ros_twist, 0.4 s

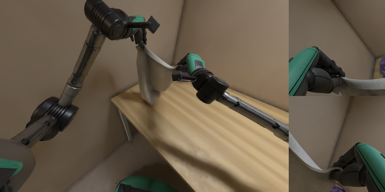R 581 -85 271, 72 30 -63, 68 -14 72, 0, tips 17 41 126, 21 54 127, 2 49 124, -13 47 121, -28 49 109. L 584 90 372, 57 -10 -82, -80 14 -58, 0, tips 13 -39 125, 24 -50 126, 3 -51 128, -13 -47 122, -28 -49 109. Base. Head 9 38. Camera 139 13 500, 70 12 -70, 15 -99 -2

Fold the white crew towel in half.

right_twist: {linear: {x: -0.013, y: -0.025, z: 0.145}, angular: {x: -0.34, y: 0.16, z: 0.23}}
right_gripper: {position: 0.000}
right_thumb: {thumb_x: 0.000, thumb_y: 0.000, thumb_z: 0.000}
right_index: {index_x: 0.000, index_y: 0.000, index_z: 0.000}
right_middle: {middle_x: 0.000, middle_y: 0.000, middle_z: 0.000}
right_ring: {ring_x: 0.000, ring_y: 0.000, ring_z: 0.000}
right_little: {little_x: 0.000, little_y: 0.000, little_z: 0.000}
left_twist: {linear: {x: -0.018, y: 0.019, z: 0.064}, angular: {x: 0.01, y: 0.03, z: -0.17}}
left_gripper: {position: 0.000}
left_thumb: {thumb_x: 0.000, thumb_y: 0.000, thumb_z: 0.000}
left_index: {index_x: 0.000, index_y: 0.000, index_z: 0.000}
left_middle: {middle_x: 0.000, middle_y: 0.000, middle_z: 0.000}
left_ring: {ring_x: 0.000, ring_y: 0.000, ring_z: 0.000}
left_little: {little_x: 0.000, little_y: 0.000, little_z: 0.000}
cmd_vel: {linear: {x: 0.000, y: 0.000}, angular: {z: 0.000}}
head: {pan: 0.00, tilt: 0.00}
